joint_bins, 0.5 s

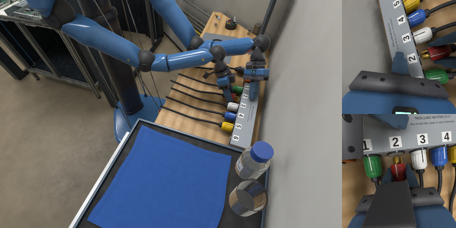R joints -46 47 55 -20 -79 16, 609 230 28, 50 4 -86, 44 -87 21, 37. L joints 17 36 78 37 -94 76, 697 267 74, 43 -49 -76, -88 -3 -48, 0. Torso joints 550. Base. Camera 887 -351 716, -47 35 -81, 66 75 -6

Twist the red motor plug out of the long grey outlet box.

128 123 138 129 125 127 0 128 126 131 128 127 129 3 128 128 128 128
